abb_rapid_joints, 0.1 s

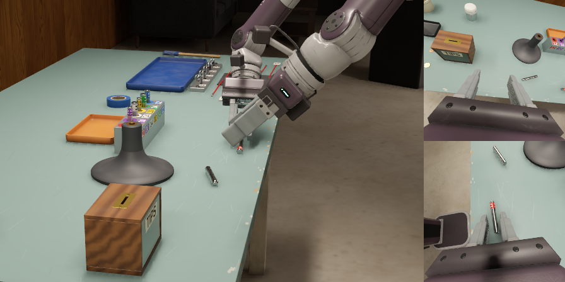R joints 4 64 -1 82 -126 -52 -134, 549 -78 851, 1 64 -77, 100 -1 1, 27. L joints 23 -4 64 81 -83 -20 -119, 537 305 978, 71 -7 -70, -11 -99 -1, 61. Torso joints 690. Camera 482 1337 1296, 9 -95 -31, -100 -10 2
T_ROB_R: MoveAbsJ [3.9,63.9,-0.9,81.7,-126.0,-52.3,-134.4], vmax, fine, tool0;
T_ROB_R: g_MoveTo 26.9;
T_ROB_L: MoveAbsJ [22.7,-4.1,63.8,80.6,-83.1,-20.1,-118.6], vmax, fine, tool0;
T_ROB_L: g_MoveTo 61.0;
Set_torso [690.3];

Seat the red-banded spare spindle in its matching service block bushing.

T_ROB_R: MoveAbsJ [5.5,55.4,0.2,89.8,-124.2,-46.6,-129.3], vmax, fine, tool0;
T_ROB_L: MoveAbsJ [20.6,-2.5,63.8,79.9,-87.0,-25.2,-121.9], vmax, fine, tool0;
T_ROB_L: g_MoveTo 36.2;
